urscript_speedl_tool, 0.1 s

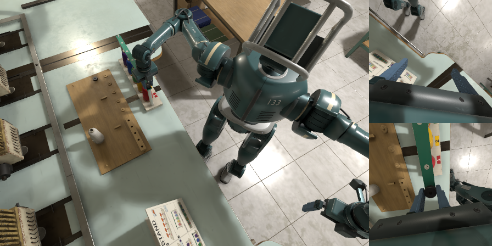R -163 851 651, 0 100 0, 82 0 57, 28. L 448 683 26, 0 100 0, 85 0 -53, 110. Base. Camera 1068, 2 89 46, 100 -3 0

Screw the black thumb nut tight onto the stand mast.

speedl(in_tool([0.012, -0.006, 0.000, 0.01, 0.00, 2.06]), a=5) # right
rq_move(204) # right
speedl(in_tool([0.000, 0.000, 0.000, 0.00, 0.00, 0.00]), a=5) # left
rq_move(0) # left
set_base([0.000, 0.000, 0.00])
